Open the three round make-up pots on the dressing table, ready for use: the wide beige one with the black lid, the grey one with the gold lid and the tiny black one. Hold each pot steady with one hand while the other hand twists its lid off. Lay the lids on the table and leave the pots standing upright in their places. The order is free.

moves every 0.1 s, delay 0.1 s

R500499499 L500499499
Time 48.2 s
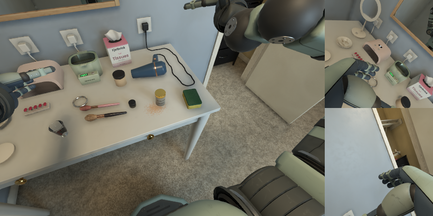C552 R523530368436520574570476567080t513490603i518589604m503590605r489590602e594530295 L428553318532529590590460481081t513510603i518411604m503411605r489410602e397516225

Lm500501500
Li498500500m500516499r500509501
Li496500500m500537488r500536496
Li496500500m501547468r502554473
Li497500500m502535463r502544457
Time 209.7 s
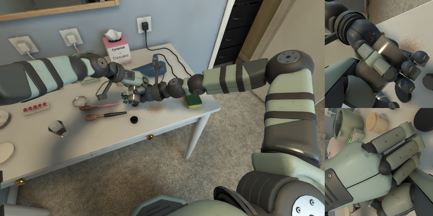C552 R462602346405489472474581554003t518530600i517551603m504540602r489545600e573555322 L472607363497586551400498499047t513492604i517432605m503432605r489432602e431534280

Lt500501500i500496500m500496500r500496500
L500500498500499501500t500506500i500492500m500492500r500492500
L501498499t500509500i500492500m500492500r500492500
L501493502t500508500
R499500499503499500500 L500487504499499500500t501506500
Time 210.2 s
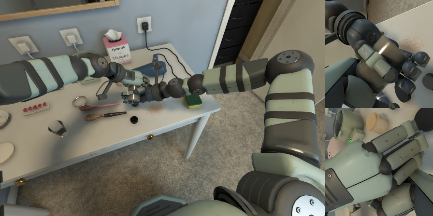C552 R462602346405488472474580554003t518530600i517551603m504540602r489545600e573555322 L472606364496586550400497498061t512498604i517425605m503425605r489424602e432533280

R499501499509498500500 L498481505497498500500
R499503501517496501500 L495474503495497499500t500501500
R499503502526493503500 L491466496491494498500t500497500
R499504503533491504500 L488461489487492497500t500496500
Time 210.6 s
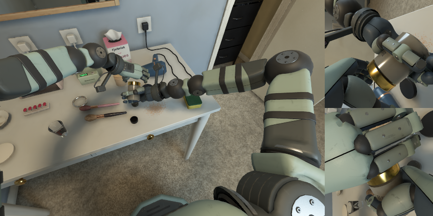C552 R462602347406493466470569566003t518530600i517551603m504540602r489545600e572556323 L471598365496589545400498495066t513502604i517424605m503424605r489423602e432531278

R499504503536490505500 L490462484484490496500
R499504503535490505500 L493469483482489495500
R500504502534491504500 L499480483480488495500
R500503502531492504500 L503489483480488495500
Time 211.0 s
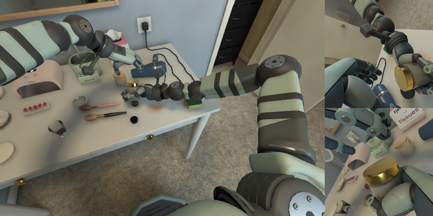C552 R462605348412508453456527586003t518530600i517551603m504540602r489545600e570560325 L468584359496598521402501480062t513499604i517424605m503424605r489423602e430528276

R499502501523494503500 L504495487484491496500
R499501500514496502500 L502498491490494497500
R499500499507498501500 L501500495495497499500
hold
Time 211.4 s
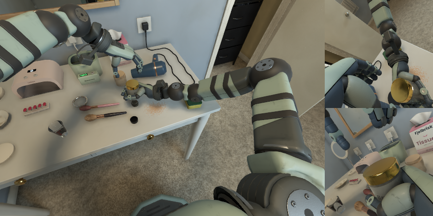C552 R462606349416519450449500586003t518530600i517551603m504540602r489545600e568562326 L469582353500600500405500468062t513498604i517424605m503424605r489423602e429529276

L500499498
hold
hold
Lt499502500i501497500m500498500r500502500
Lt499506500i501493500m501495500r500519495
